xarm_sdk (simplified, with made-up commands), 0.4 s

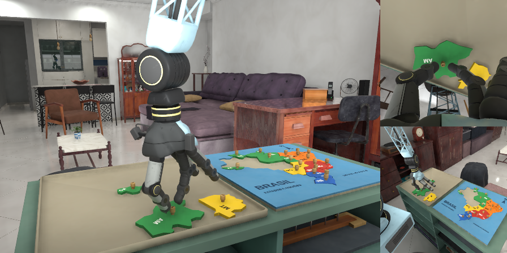R 581 171 51, 1 -6 -100, 18 -98 6, 20, tips 0 -23 175, 30 125 157, 0 21 178, -30 125 157. Base. Camera 102 550 326, 73 -66 -19, -67 -74 -1
arm.set_servo_cartesian([581.2, 170.9, 50.7, 176.7, 0.1, 10.2])
arm.set_gripper_position(114)
arm.move_thumb(0.0, -23.0, 175.3)
arm.move_index(30.3, 124.6, 157.1)
arm.move_middle(0.0, 20.6, 178.0)
arm.move_ring(-30.3, 124.6, 157.0)
base.move(0.0, 0.0, 0.0)

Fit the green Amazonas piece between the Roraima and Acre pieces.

arm.set_servo_cartesian([581.1, 171.3, 38.5, 176.7, 0.0, 10.3])
arm.set_gripper_position(115)
arm.move_thumb(0.0, -23.3, 175.2)
arm.move_index(30.3, 124.8, 157.4)
arm.move_middle(0.0, 20.3, 177.9)
arm.move_ring(-30.3, 124.4, 157.2)
